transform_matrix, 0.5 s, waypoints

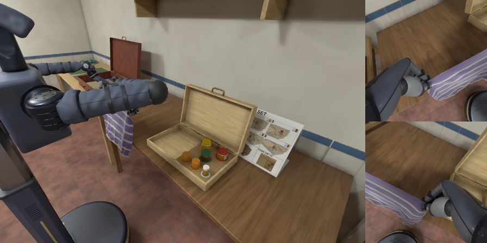R 465 -1 220, -20 35 -91, 97 -2 -22, 0, tips 11 48 123, 23 49 125, 3 53 127, -12 47 122, -28 49 109. L 502 368 214, -27 -31 -91, -96 18 22, 0, tips 16 -45 124, 22 -53 126, 3 -46 124, -13 -46 122, -27 -49 109. Base. Camera -29 -849 708, 65 56 -51, 66 -75 2
right matrix: 0.099 0.975 -0.200 0.465 0.935 -0.022 0.353 -0.001 0.340 -0.222 -0.914 0.220; gripper: 0.000; thumb: 0.011 0.048 0.123; index: 0.023 0.049 0.125; middle: 0.003 0.053 0.127; ring: -0.012 0.047 0.122; little: -0.028 0.049 0.109
left matrix: -0.099 -0.958 -0.271 0.502 -0.934 0.183 -0.306 0.368 0.342 0.223 -0.913 0.214; gripper: 0.000; thumb: 0.016 -0.045 0.124; index: 0.022 -0.053 0.126; middle: 0.003 -0.046 0.124; ring: -0.013 -0.046 0.122; little: -0.027 -0.049 0.109
base: 0.000 0.000 0.000

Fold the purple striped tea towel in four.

right matrix: 0.098 0.995 0.007 0.573 0.935 -0.094 0.342 -0.013 0.341 -0.027 -0.940 0.194; thumb: 0.019 0.077 0.108; index: 0.018 0.030 0.116; middle: 0.005 0.042 0.120
left matrix: -0.101 -0.993 -0.067 0.610 -0.934 0.118 -0.336 0.357 0.341 0.029 -0.939 0.189; thumb: 0.019 -0.074 0.107; index: 0.019 -0.030 0.117; middle: 0.005 -0.040 0.121; little: -0.028 -0.049 0.109
